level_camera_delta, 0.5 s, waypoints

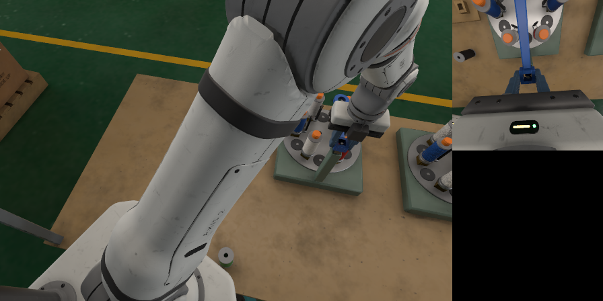R 279 565 354, 0 100 0, 97 0 -23, 30. Base. Camera 1605, -1 86 51, 100 1 0

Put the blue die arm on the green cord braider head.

R500521500500500500470 B500500500
